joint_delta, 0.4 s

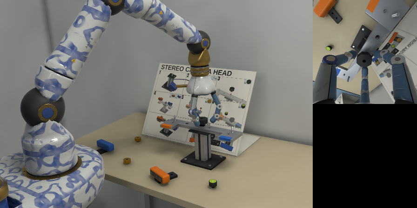R joints 25 33 2 93 -3 54 -23, 514 -203 150, 0 -2 -100, 100 2 0, 49, tips 0 -32 147, 28 16 147, -28 16 146. Torso joints 536. Base. Camera -533 -855 603, 74 60 -30, 61 -79 -7

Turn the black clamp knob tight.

R587506620501421505026501t500500500i501501500m501500500
